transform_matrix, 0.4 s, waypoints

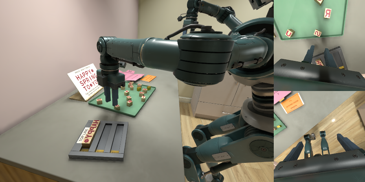R 394 -136 277, 0 0 -100, 0 -100 0, 110. L 423 498 74, 1 1 -100, -100 2 -1, 33. Base. Camera 60 784 338, 57 -70 -43, -77 -64 3
right matrix: 1.000 0.001 0.000 0.394 0.001 -1.000 -0.001 -0.136 0.000 0.001 -1.000 0.277; gripper: 0.110
left matrix: -0.016 -1.000 0.006 0.423 -1.000 0.016 0.011 0.498 -0.011 -0.006 -1.000 0.074; gripper: 0.033
base: 0.000 0.000 0.000

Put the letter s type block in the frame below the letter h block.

right matrix: 1.000 0.000 0.000 0.394 0.000 -1.000 -0.001 -0.136 0.000 0.001 -1.000 0.277
left matrix: -0.187 -0.982 0.004 0.440 -0.982 0.187 -0.004 0.457 0.003 -0.005 -1.000 0.055
